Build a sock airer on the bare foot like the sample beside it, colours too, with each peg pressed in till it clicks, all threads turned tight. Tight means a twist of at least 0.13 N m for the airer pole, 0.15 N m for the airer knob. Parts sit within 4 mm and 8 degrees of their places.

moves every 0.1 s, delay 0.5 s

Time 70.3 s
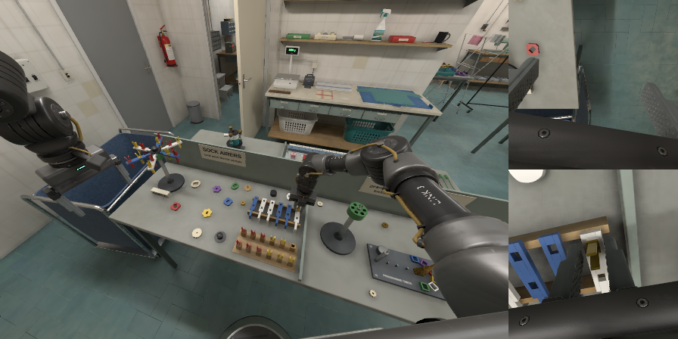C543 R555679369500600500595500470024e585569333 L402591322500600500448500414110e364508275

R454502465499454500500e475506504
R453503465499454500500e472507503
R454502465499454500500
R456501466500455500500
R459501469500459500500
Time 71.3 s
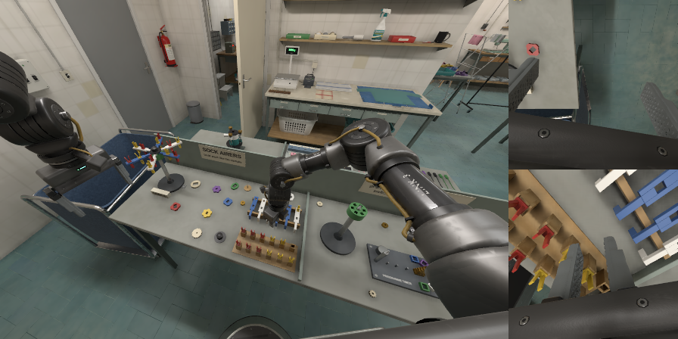C543 R519667343500600500561500579024e566559336 L402591322500600500448500414110e364508275

hold
R500500499
hold
R500506500
R500515500e501519498
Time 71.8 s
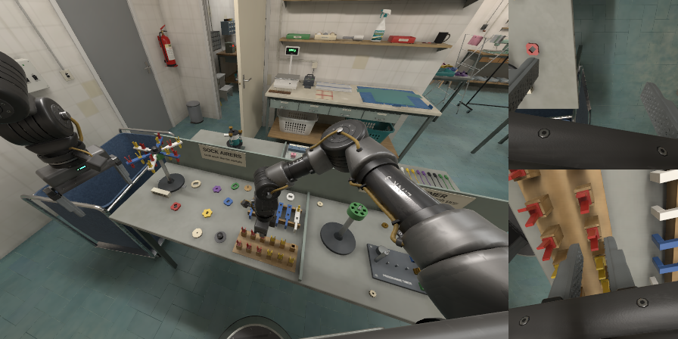C543 R509669335500600500531500595024e557561336 L402591322500600500448500414110e364508275

R500520500e502525497
R501517500
R501512500
R500508500
R499505499500500500476
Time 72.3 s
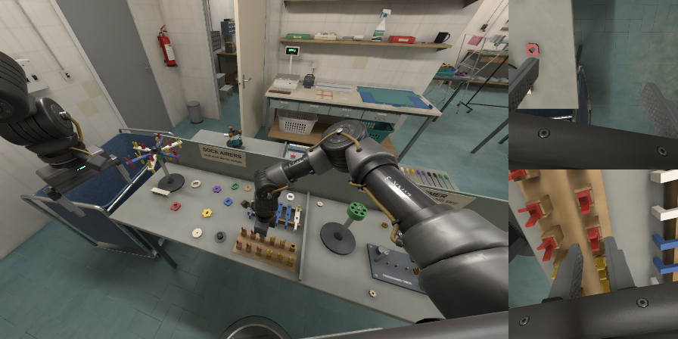C543 R509671335500600500531500595024e557564336 L402591322500600500448500414110e364508276

R500502499
hold
hold
R500500500
hold
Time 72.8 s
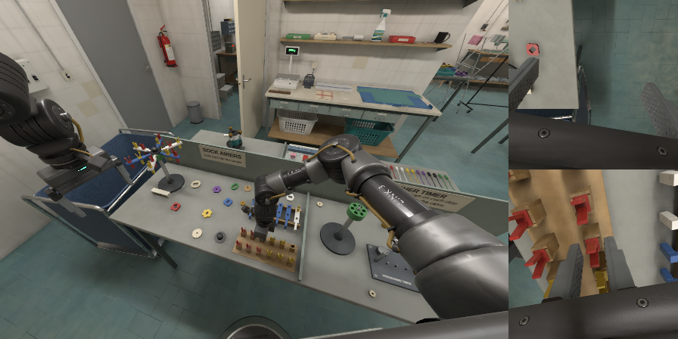C543 R509679335500600500531500595024e557570335 L402591322500600500448500414110e364509276

R500496500
R500489500
R500478500
R500469500
R508465504500508499500
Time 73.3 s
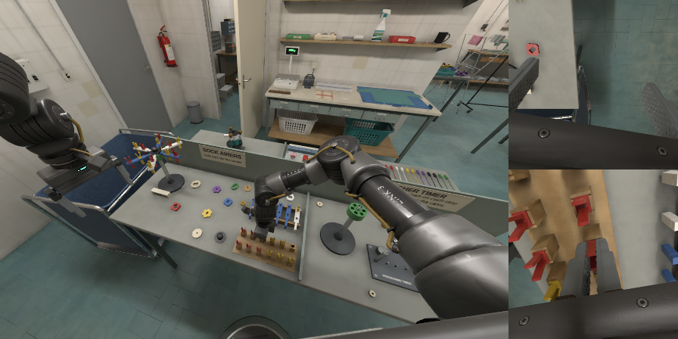C543 R509679335500600500531500595008e557571335 L402591322500600500448500414110e364509276

R522466512499523499500
R534475519499537500500
R543488524500545500500
R547498526500548500500
R547501526500549500500e541502494
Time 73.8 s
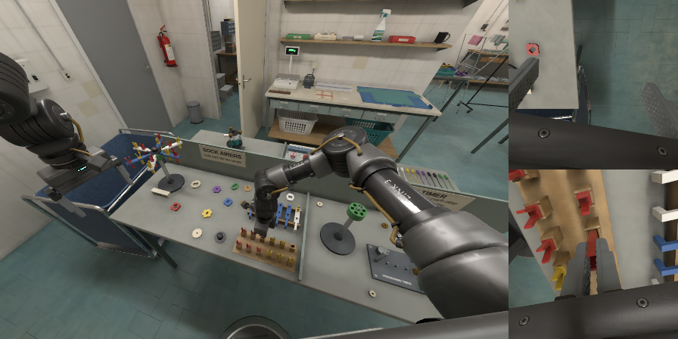C543 R509669335499600500532500595008e558565335 L402591322500600500448500414110e364509276

R547501525500550500500
R546499526500550500500
R542503523500545499500
R535510519501537499500
R523516512501525499500
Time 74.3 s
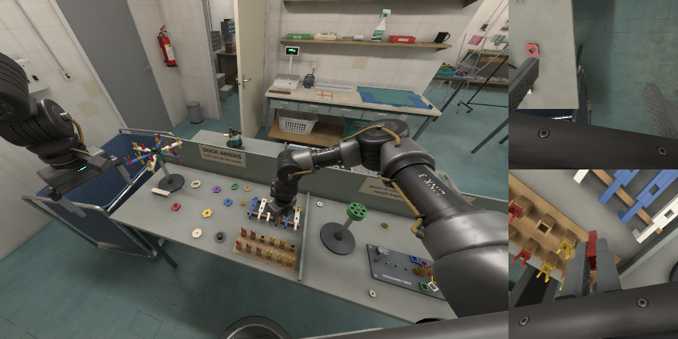C543 R531661347500600500590501543008e581559334 L402591322500600500448500414110e364508275

R510518506500512500500
R501515502
R499509500
R499504500
hold
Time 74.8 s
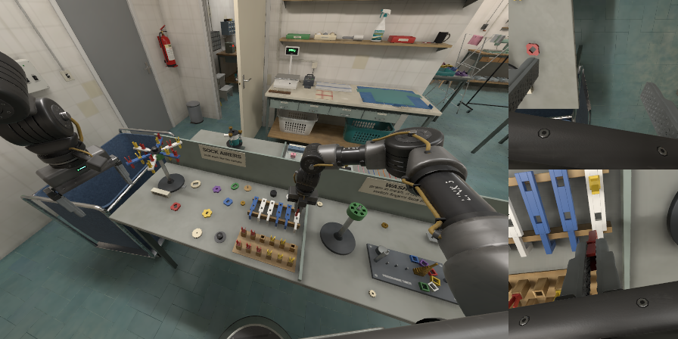C543 R550663357500600500597500475008e594562331 L402591322500600500448500414110e364508276

hold
hold
hold
hold
R500501500
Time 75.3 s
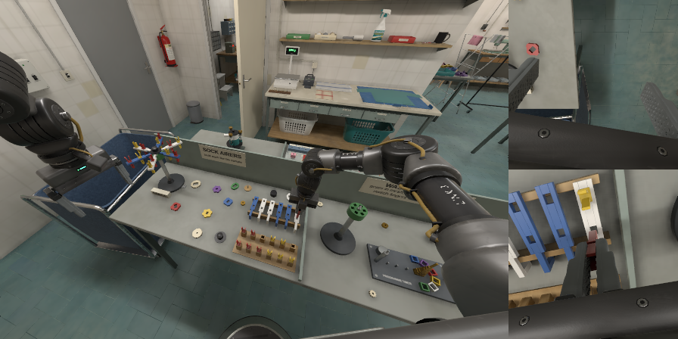C543 R551669358500600500595500470008e595567330 L402591322500600500448500414110e364508276

R501502500
R501504500
R501505500
R500506500
R500506500
R500506500
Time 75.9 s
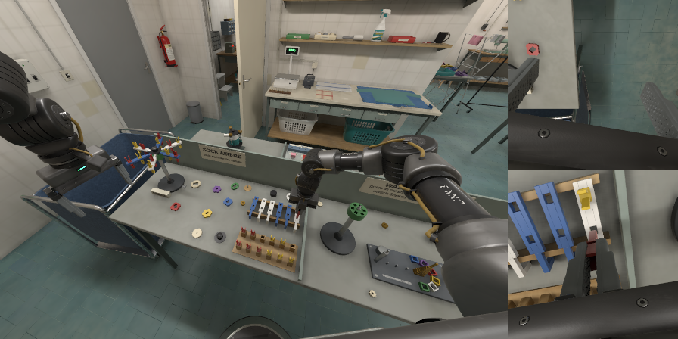C543 R551669358500600500595500470008e594567330 L402591322500600500448500414110e364508276

R500505500
R500505500
R500506500
R500506500
R500506500
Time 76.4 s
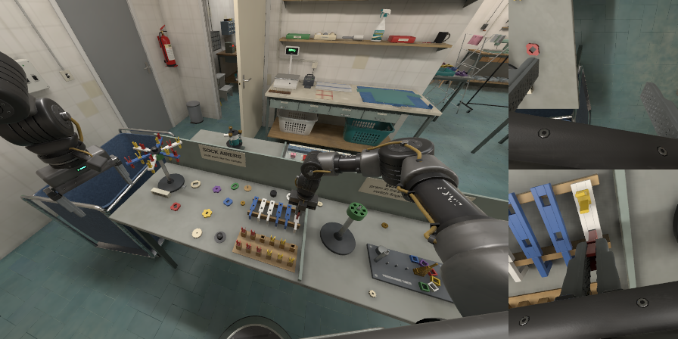C543 R551672358500600500595500470008e594569330 L402591322500600500448500414110e364508275

R500507500
R500507500
R500507500
R500507500
R500509500
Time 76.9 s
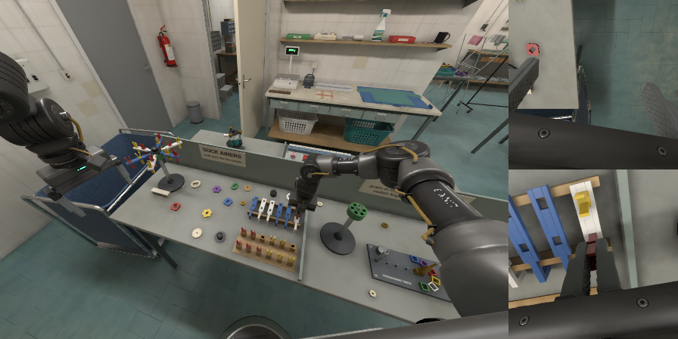C543 R551675359500600500595500470008e593571330 L402591322500600500448500414110e364508276

R500509500
R500509500
R500509500
R500507500
hold
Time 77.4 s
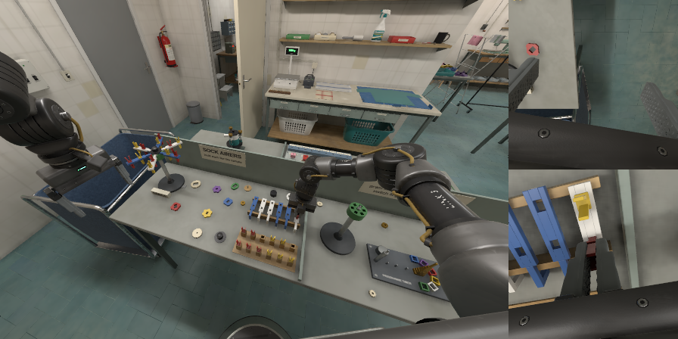C543 R551677359500600500595500470008e592573330 L402591322500600500448500414110e364508276

hold
R500495500
R500484500
R500470501e508477502
R501460500500501500500e511470501
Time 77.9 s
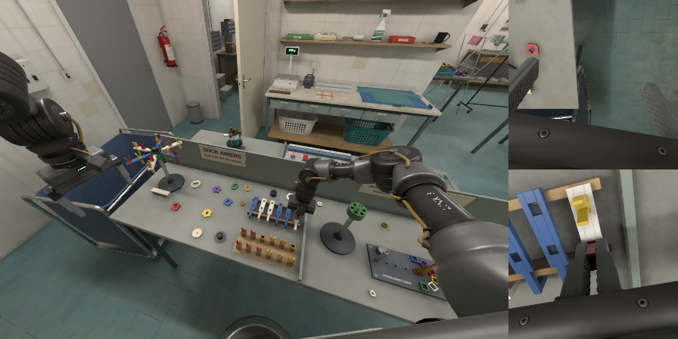C543 R551680359500600500595500470008e591575330 L402591322500600500448500414110e364508276

R508450500500503500500e518466498
R517445500500506500500e523463495
R528448501500509500500
R537451503500512500500
R542456503499513500500
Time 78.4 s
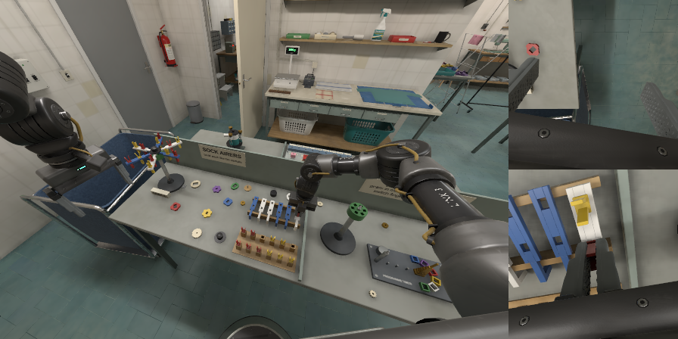C543 R551671358500600500595500470008e593570330 L402591322500600500448500414110e364508275

R544455504499513500500e528465482
R543456503499513500500e525464481
R542456502500514500500e523464479
R542457502500514499500e521469479
R541458503500513499500e518474480
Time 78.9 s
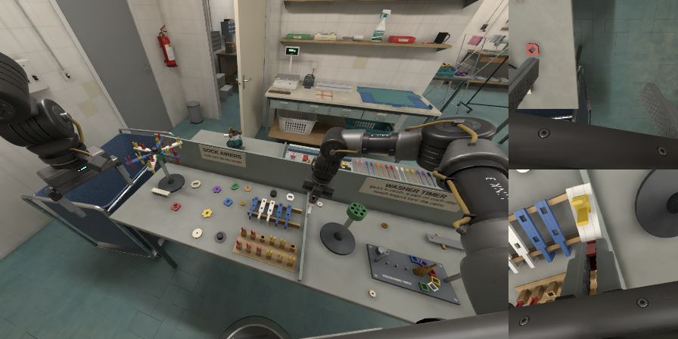C543 R566643359500600501589501454008e610550324 L402591322500600500448500414110e364509276

R536464503500511500500e513476483
R529471502500509500500e509480486
R520480501500507500500e504487492
R512487501500504500500
R506492501500502499500
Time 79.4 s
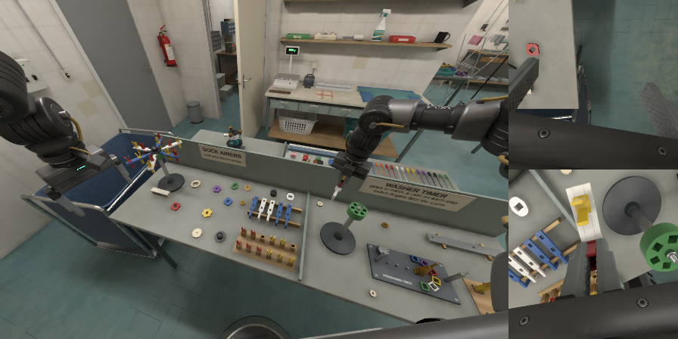C543 R586622361500600500576500436008e620535315 L402591322500600500448500414110e364508276

R504496500
hold
hold
hold
R511501488
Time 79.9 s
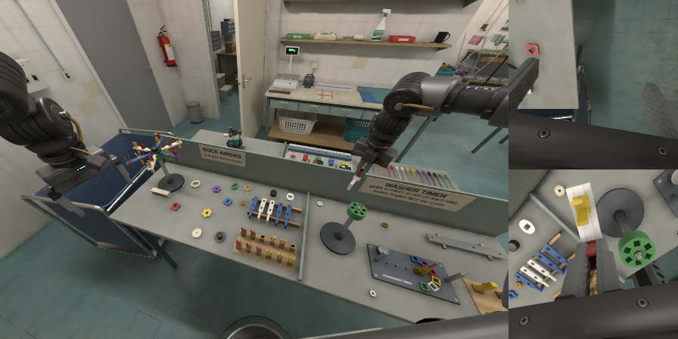C543 R598610361500600501567501426008e625526308 L402591322500600500448500414110e364508275

R521503477
R526511472
R523520476
R514523485
R504520496
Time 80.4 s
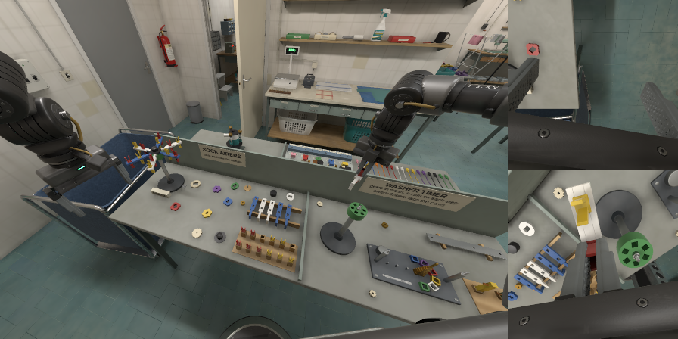C543 R600610360501600500567500426008e627526307 L402591322500600500448500414110e364508275

R499513501
R498507501
hold
hold
hold
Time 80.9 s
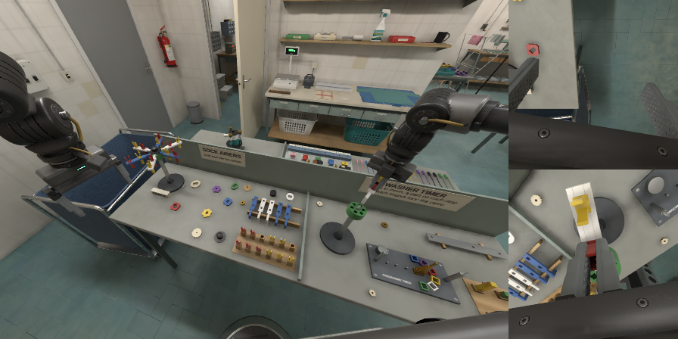C543 R608619351500600500567500426008e635533299 L402590322500600500448500414110e363508276

hold
hold
hold
hold
R500500500
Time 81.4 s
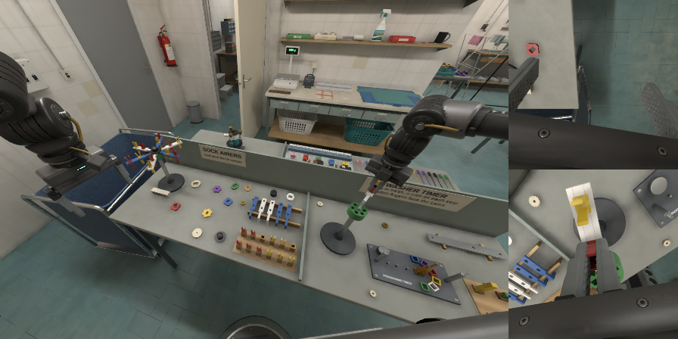C543 R609621350500600500567500426008e636534299 L402591322500600500448500414110e364508276

R501502500
R500505500
R500506500
R500506500
R500506500
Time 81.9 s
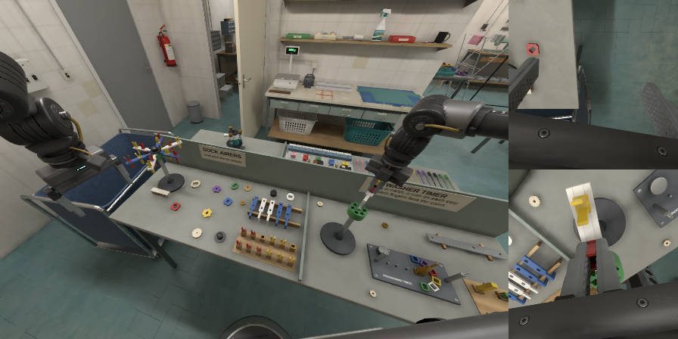C543 R609621350500600500567500426008e636534299 L402591322500600500448500414110e364508275

R500506500
R500505500
R500505500
R500506500
R500506500e499500501
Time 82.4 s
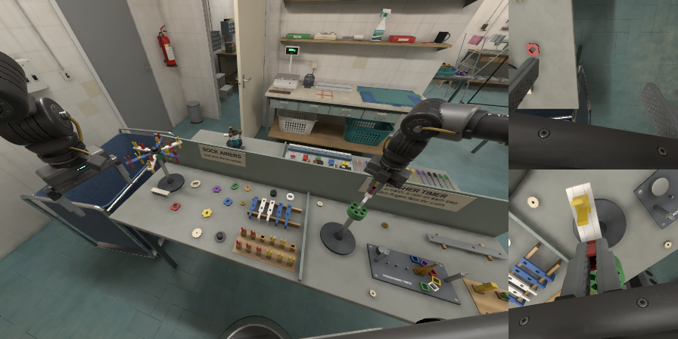C543 R609624350500600500567500426008e636535300 L402591322500600500448500414110e364508275

R500506500e499499501
R500505500
R500504499
hold
hold
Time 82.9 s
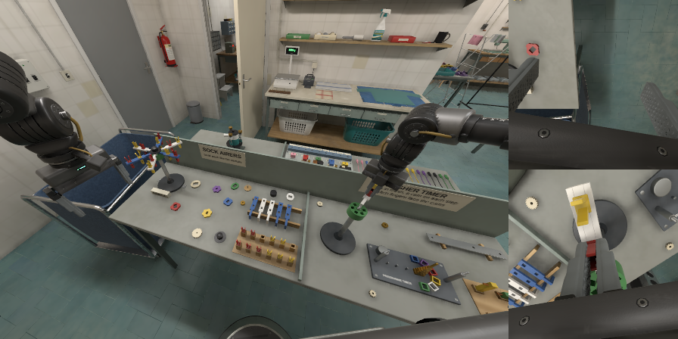C543 R609626351500600500567500426008e636536300 L402591322500600500448500414110e364508275

R500501500500500500516
hold
hold
R500500500500500500500
R500499500
R500485500
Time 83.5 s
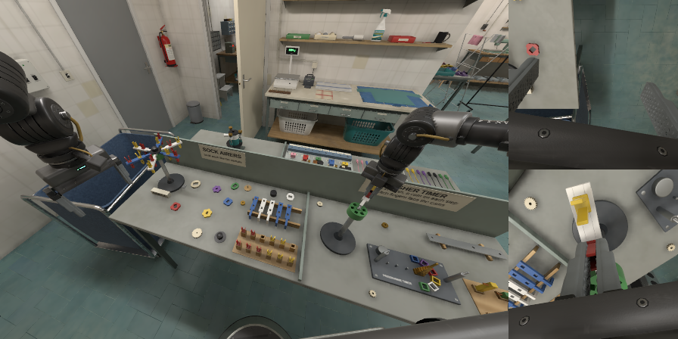C543 R609628351500600500567500426008e636536301 L402591322500600500448500414110e364508275

R499467500
R483464495500504500500
R461474488500510500500
R446493484499514500500e484491515
R440511483499517500500e478498523
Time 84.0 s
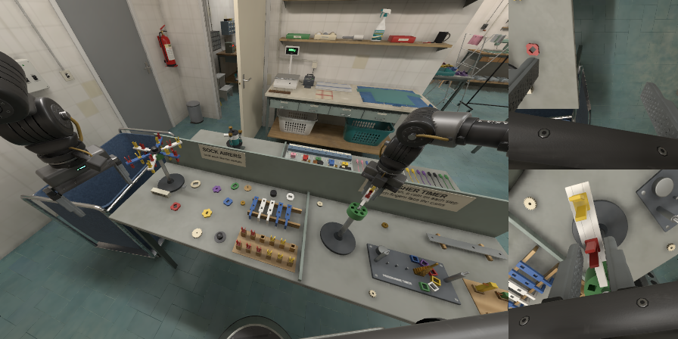C543 R609629350500600500567500426024e635536301 L402591322500600500448500414110e364508275

R441525483499517500500e476506527
R442531483500517500500e471513531
R444533484500517501500e467516532
R444534483500517501500e462518533
R444533483500516501500e458520532
